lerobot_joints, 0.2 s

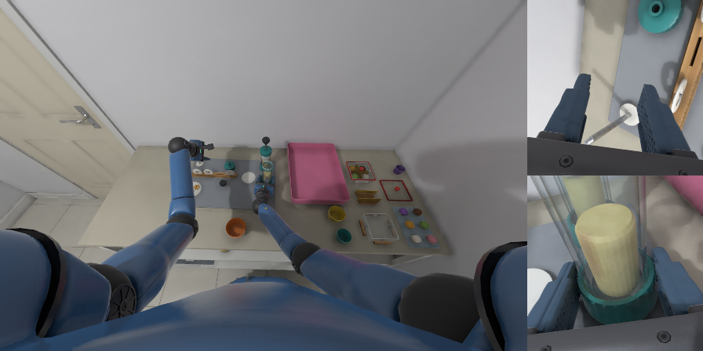R joints -33 20 51 -82 -39 -84, 657 -1 33, 93 -13 -35, -14 -99 1, 68. L joints 14 29 78 18 -75 71, 716 311 163, 58 -15 -80, -80 3 -59, 46. Torso joints 718. Base. Camera 103 2 834, 58 2 -81, 3 -100 0
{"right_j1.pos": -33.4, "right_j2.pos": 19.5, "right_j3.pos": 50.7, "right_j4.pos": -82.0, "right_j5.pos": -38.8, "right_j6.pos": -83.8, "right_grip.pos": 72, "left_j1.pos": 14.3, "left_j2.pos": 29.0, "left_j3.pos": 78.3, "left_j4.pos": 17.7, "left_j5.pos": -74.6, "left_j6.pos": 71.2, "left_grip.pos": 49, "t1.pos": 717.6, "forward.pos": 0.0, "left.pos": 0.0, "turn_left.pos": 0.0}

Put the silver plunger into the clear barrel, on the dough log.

{"right_j1.pos": -33.4, "right_j2.pos": 19.6, "right_j3.pos": 50.6, "right_j4.pos": -81.9, "right_j5.pos": -38.7, "right_j6.pos": -83.7, "right_grip.pos": 62, "left_j1.pos": 17.6, "left_j2.pos": 29.0, "left_j3.pos": 76.3, "left_j4.pos": 20.5, "left_j5.pos": -69.8, "left_j6.pos": 93.7, "left_grip.pos": 49, "t1.pos": 717.5, "forward.pos": 0.0, "left.pos": 0.0, "turn_left.pos": 0.0}
